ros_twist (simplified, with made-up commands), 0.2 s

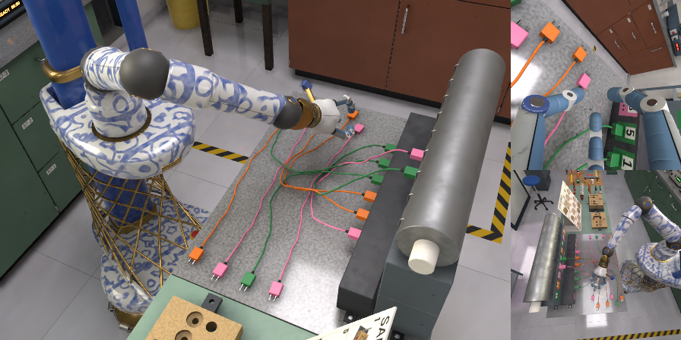R 463 435 886, 0 82 -57, 87 29 41, 35, tips 0 -26 146, 22 13 146, -22 13 147. Base. Camera 1103 -331 1754, -55 40 -73, 64 77 -6

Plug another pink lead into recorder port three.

twist: {linear: {x: -0.029, y: 0.038, z: -0.090}, angular: {x: -0.06, y: 0.02, z: 0.22}}
gripper: {position: 0.035}
thumb: {thumb_x: 0.000, thumb_y: 0.000, thumb_z: 0.000}
index: {index_x: 0.000, index_y: 0.000, index_z: 0.000}
middle: {middle_x: 0.000, middle_y: 0.000, middle_z: 0.000}
cmd_vel: {linear: {x: 0.000, y: 0.000}, angular: {z: 0.00}}
